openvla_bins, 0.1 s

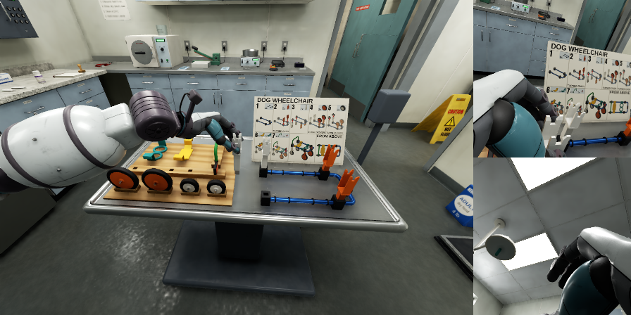R 579 -17 366, -78 -47 41, 16 -79 -59, 50, tips 22 23 153, 30 93 155, 6 93 155. L -4 -43 551, 71 57 41, -3 61 -79, 32, tips 22 -32 153, 34 -84 154, 9 -85 154. Base. Head 3 36. Camera 510, 0 -81 -59

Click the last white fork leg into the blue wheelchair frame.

128 128 128 128 128 128 109 128 128 128 128 128 128 128 128 128 145 135 123 128 128 128 36 128 128 128 128 128 128 128 128 128 128 128 128 128 128
